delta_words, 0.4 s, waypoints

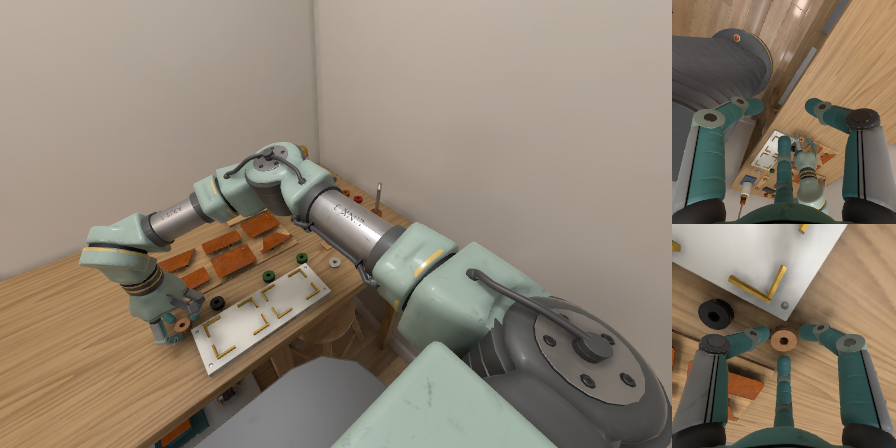R -339 533 268, 0 100 0, -78 0 -63, 41, tips 0 -27 146, 25 14 147, -25 14 147. L -376 254 -62, 0 100 0, -99 0 -15, 55, tips 0 36 146, 31 -18 146, -31 -17 146. Base. Head -39 42. Camera 556, 0 67 74, 100 0 0

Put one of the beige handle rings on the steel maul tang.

R down 6 tipaway 0 close 13t500508500i494497500m506496500 L right 0 close 1t500500500i500500500m500500500 B500500500
